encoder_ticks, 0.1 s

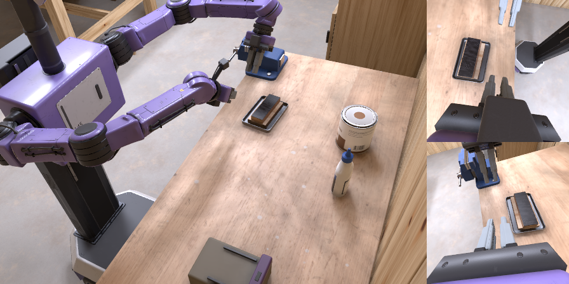R joints 103 -5 81 70 108 43 -29, 492 276 125, 9 76 -64, 99 -11 1, 15. L joints 111 71 74 70 -7 -123 -50, 505 430 123, -6 -57 -82, -99 10 0, 15. Torso joints 685. Camera 965 -623 949, -37 59 -72, 89 45 -8
3215,1993,2973,2842,3271,2534,1715,15,3310,2857,2891,2849,1963,653,1477,15,685

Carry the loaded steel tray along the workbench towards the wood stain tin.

3244,2016,2979,2887,3268,2538,1747,15,3343,2868,2887,2851,1995,600,1518,15,685
